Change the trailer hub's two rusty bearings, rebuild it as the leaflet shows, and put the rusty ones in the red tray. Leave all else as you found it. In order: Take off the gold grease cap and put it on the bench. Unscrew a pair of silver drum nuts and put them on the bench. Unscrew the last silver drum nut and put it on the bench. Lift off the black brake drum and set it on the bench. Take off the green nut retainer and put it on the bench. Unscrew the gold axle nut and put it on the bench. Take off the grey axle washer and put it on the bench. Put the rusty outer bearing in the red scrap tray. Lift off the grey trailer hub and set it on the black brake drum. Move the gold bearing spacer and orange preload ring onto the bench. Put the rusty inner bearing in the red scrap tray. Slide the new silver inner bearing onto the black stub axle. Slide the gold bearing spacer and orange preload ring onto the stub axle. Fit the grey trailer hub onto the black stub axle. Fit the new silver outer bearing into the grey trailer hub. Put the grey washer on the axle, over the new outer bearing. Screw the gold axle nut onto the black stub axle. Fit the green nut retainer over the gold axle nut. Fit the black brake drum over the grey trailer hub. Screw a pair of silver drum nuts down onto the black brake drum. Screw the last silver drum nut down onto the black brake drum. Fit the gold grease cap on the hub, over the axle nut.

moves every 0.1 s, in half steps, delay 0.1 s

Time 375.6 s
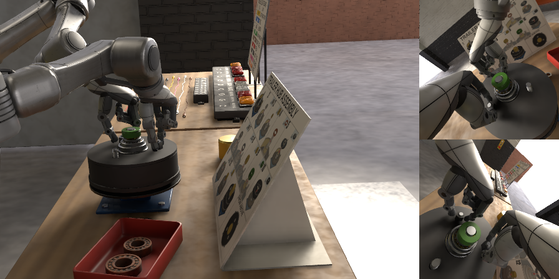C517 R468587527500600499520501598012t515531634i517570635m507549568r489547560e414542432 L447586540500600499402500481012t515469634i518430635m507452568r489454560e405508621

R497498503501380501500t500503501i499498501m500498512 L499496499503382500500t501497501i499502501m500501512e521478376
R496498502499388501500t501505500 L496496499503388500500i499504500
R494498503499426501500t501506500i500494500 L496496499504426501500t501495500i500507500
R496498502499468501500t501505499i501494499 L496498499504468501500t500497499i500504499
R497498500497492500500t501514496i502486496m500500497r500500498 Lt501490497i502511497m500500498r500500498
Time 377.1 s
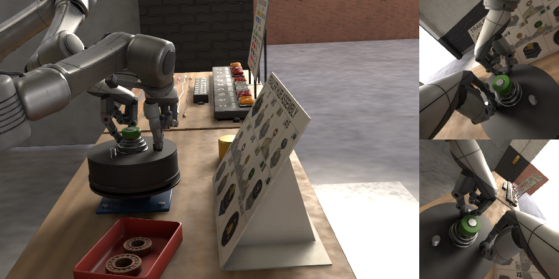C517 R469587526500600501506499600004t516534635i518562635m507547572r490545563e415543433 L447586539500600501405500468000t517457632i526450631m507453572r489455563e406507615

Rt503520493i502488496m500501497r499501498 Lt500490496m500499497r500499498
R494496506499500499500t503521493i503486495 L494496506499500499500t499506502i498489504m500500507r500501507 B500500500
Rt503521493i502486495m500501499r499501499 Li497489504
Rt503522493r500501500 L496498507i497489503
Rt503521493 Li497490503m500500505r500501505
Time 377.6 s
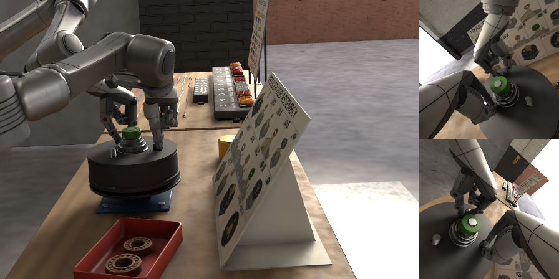C517 R469586526501600500506500600004t516535634i518563635m507548568r489546560e415543433 L447586538501600499405501469000t517461634i519444633m507453575r489456566e407507615

Li497489502
Li497488503
R497498503 L497498503500500500500i496488503
Li496488503
Rt503521492 Li496489502
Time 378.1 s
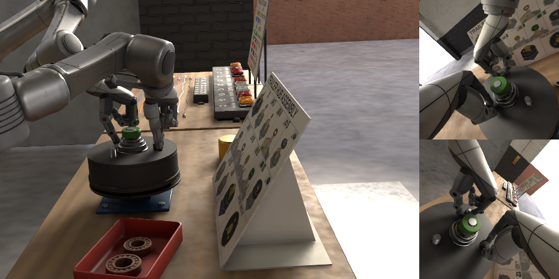C517 R469587526501600500506500600004t516536634i517563635m507548568r489547560e415543433 L447586537501600499405501470001t516463634i518438635m507453580r489457571e407507615

hold
R497498503 L497498503500500500500
R497498503
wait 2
Rt503519493 L500500506i498496500
R489498509t501509498i501493498 L500502517501496501500t499503500i497493500
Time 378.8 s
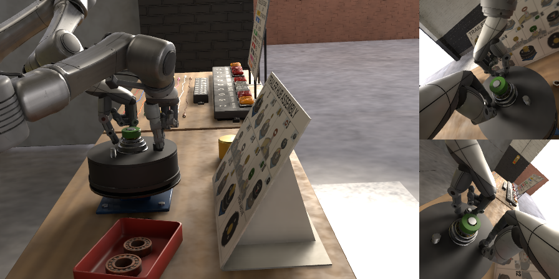C517 R470587526501600500506500600002t516537634i517563635m507548568r489547560e415544433 L446586537501600499404501471004t516463634i516432636m507453580r489457571e407507614

R485496513499500501500t500499500i500499500 L501502525501494501500t499507500i497490499
R485496513i500501500 L499502524501494501500t498510500i497485499
R488494510t500501499i500501500 L495494514t499509500i499490498
R490472504t501504499i500502500 L496472504i500500499
R493448502501504501500i500501500 L499452501500502500500i501505500
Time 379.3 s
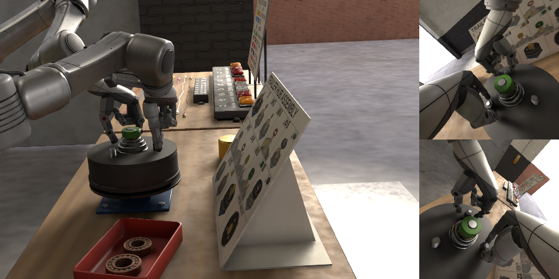C517 R469586527500600500506500600011t515529635i517564635m507548568r489547560e415543434 L447586540500600500405500468020t515472634i515419635m507453580r489457571e406507616

R494434492503520500500t501505498i500504500 L509448508500506500500i501506501
R494436478500540500500t499495499i499508500m500499504r500498504 L523460522500510500500
R492450459500560500500t499493500r500499506e463444451 L551482545501522501500
R490466449500574500500i499505501m500499508r500499506 L577500565500536500500e484536575
R489486439500580500500i500502501m500500505r500499506 L593518580500544500500
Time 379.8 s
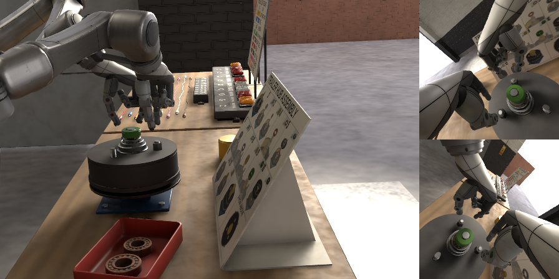C517 R467573523500600500531500595013t515530633i517571635m507547571r489545564e411533428 L452577545500600500403500476020t514475634i516424636m507453580r489457571e402505623

R487500435500582500500i500501500r500498505 L597526587499544499500
R485520428500582500500m499500502 L597532587499542499500
R485540428500582500500m499500502 L598534585500538497500e494550547
R485568428499582501500m500500502r500500501 L598534585500538497500e499542530
R487588432499580501500m500500502 L598536585499538499500
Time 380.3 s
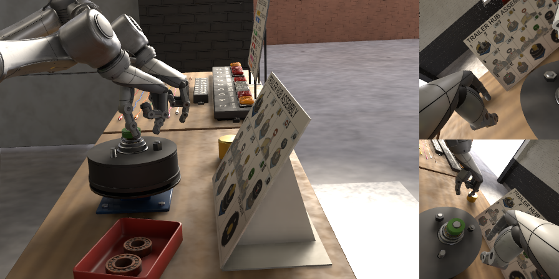C517 R464575506500600500586500551016t515528634i516574635m507547577r489543571e399526414 L477583565499600501401499513020t514475634i516424636m507453580r489457571e399518640

R489596442499566501500m500500502 L598536585499538499500
R492594456499550501500m500500502 L597534584500536497500
R494576472499530501500m500500502 L588530576498532496500
R494554483500514500500 L575526566500524497500
R494528492499504499500 L559518551500516497500
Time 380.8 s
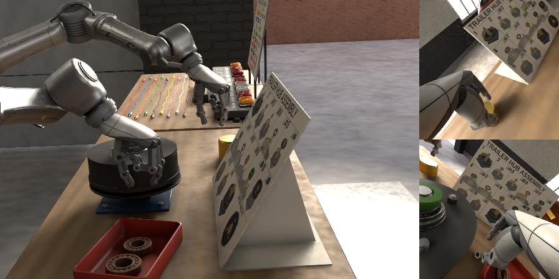C517 R462597493499600501600501502017t515528634i516574635m507547579r489544571e399536410 L501592586499600500410499544020t514475634i516424636m507453580r489457571e403529641

L539510534
L519504518
hold
L499500499500500500500
hold
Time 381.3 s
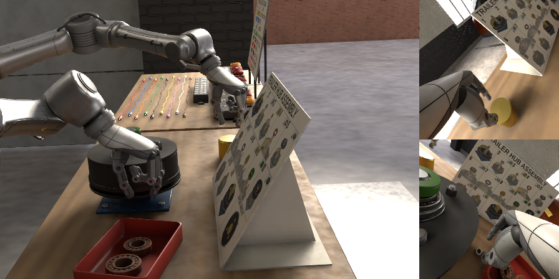C517 R462601492500600500600500500017t515528634i516574635m507547580r489544571e400539409 L511595594500600500414500550020t514475634i516424636m507453580r489457571e407535638

hold
hold
R503520497500502500500
R507540493500504500500 L497496500
R506554494
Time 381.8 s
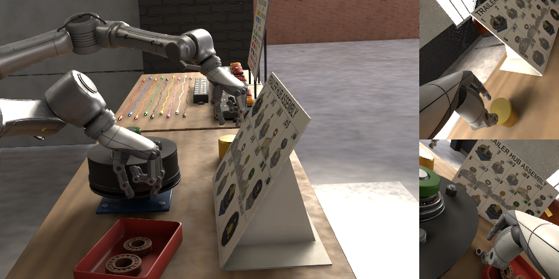C517 R462602492500600500600500500017t515528634i516574635m507547580r489544571e400539410 L511595594500600500414500550020t514475634i516424636m507453580r489457571e407535638

R501554499e510532504
R499548501t501504500i500496500e510528507
R499538499t501507500i500492500
R499522499t500504500i500495500
Rt500504499i500496499m500500499r500500499
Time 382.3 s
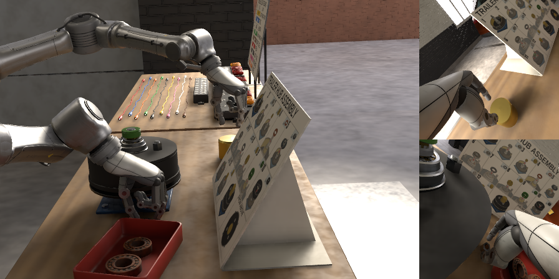C517 R463615491499600500600501498012t515531634i516571635m507547580r489544571e402547410 L511595594500600500414500550020t514475634i516424636m507453580r489457571e407535638

Rt500499500i500499500m500501500r501500500
Rt500502501i500497501m500500501
Ri500497501m500500501r500500501
Rt500503500
Rt500504499i501494498m500500499
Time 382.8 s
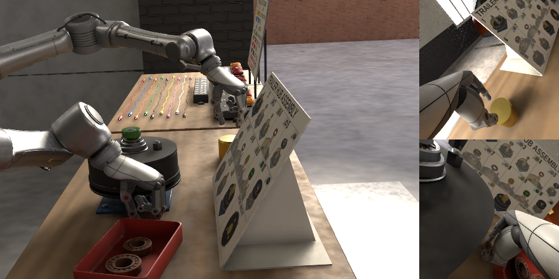C517 R463616491500600500600500498007t516533635i517567636m507547581r490544571e402548410 L511595594499600500414500550020t514475634i516424636m507453580r489457571e407535638

Rt501511497i502488496m500500497r500500497
Rt501515495i503484494m500500496
Rt502518494i503483494r500500497
Rt502518494m500500497r500500497
Rt502518494i503482494m500500497r500500497 Lt499504501i501495501m499500505
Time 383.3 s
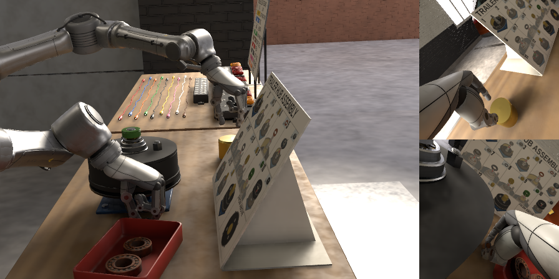C517 R463616491500600500600500498005t516535634i517564635m507547577r489544569e402548410 L511595594499600500414499550020t514475634i516424636m507453580r489457571e407535638

Rt502518494m500500497r500500497 Lt498514502i502484502m498496523
Rt501518494i502482493m500500497r500501497 Lt496526501i505473501m498472547
Rt502518494m500500497r500501497 Lt495530498i508471498m499447548
Rt502518494m500500497r500501497 Lt497522497i506480497m501445531
Rt502518494m500500497r500501497 Li505490498m501459509
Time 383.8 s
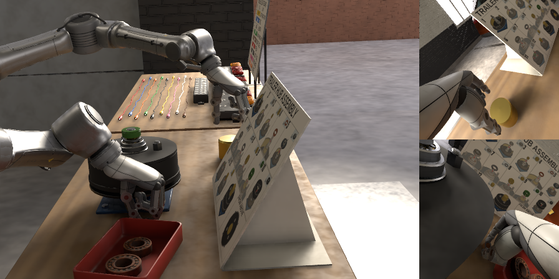C517 R463616491500600500600500498005t516535634i517564635m507547573r489544564e402548410 L511595594499600500414499550069t510499636i521397637m505429626r489457571e407535638

Rt502518494m500500497 Lm502480501
Rt502518494m500501497r500501498
R499492499t502518494r500501499 Lt500501500
R500470497t502518494
R500440494500498500500t502518494
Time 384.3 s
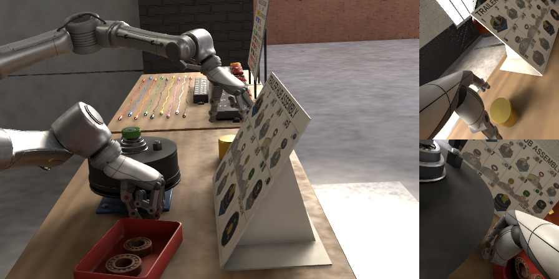C517 R463616491500600500600500498005t516535634i517564635m507548568r489546560e402548410 L511595594499600500414499550104t509510633i526389635m507387636r489457571e407535638

R499404499500490500500t502518494
R494378506500482500500t502518494e479426496
R481372526500478500500t502518494e482422505
R466378545500474500500t502518494e488430513
R452394565500472500500t502518494e499442527
